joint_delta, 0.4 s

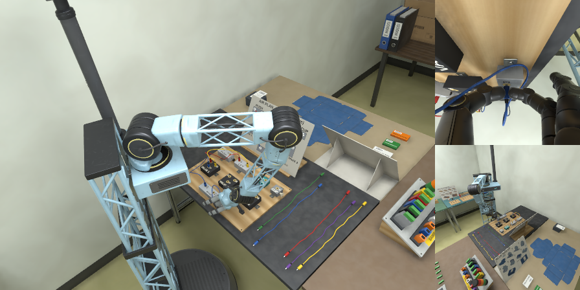R joints 22 85 8 121 82 25 54, 332 116 57, -23 65 -72, -94 -34 0, 5, tips 0 -16 158, 30 94 177, 0 12 161, -30 94 177. Torso joints 842. Camera 100 -960 1393, 17 74 -66, 94 -32 -11

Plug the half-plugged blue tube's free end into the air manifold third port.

R501497503505504497497503t500498500i500500500m500501500r500500500
